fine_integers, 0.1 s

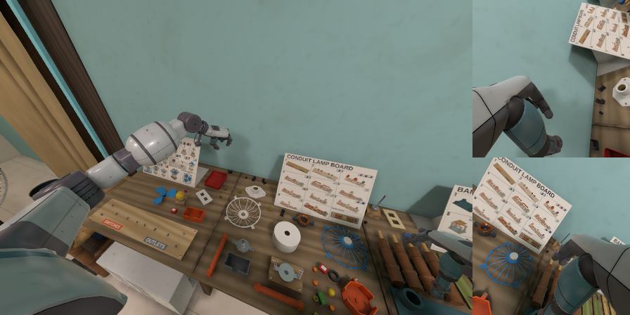R 489 -429 1021, 0 -1 -100, 100 0 0, 119, tips 21 -14 152, 30 130 154, 6 130 154. L 807 353 1077, 39 8 -92, -62 76 -20, 22, tips 22 -28 153, 23 -87 154, 9 -54 93. Base. Camera 127 29 1551, 76 27 -60, 34 -94 0
48926,-42941,102068,22193,22143,-32,11900,2129,-1362,15190,2994,12963,15359,574,13031,15450,80662,35291,107741,-9706,25580,-885,2210,2150,-2826,15295,2268,-8730,15411,858,-5421,9275,0,0,0

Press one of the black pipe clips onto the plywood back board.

48942,-42938,102047,22195,22148,-28,11900,2124,-1353,15192,2996,12954,15362,572,13022,15453,82240,35273,104047,-8280,25455,-664,2444,2153,-2633,15317,2242,-8918,15426,854,-5427,9315,6,2,0
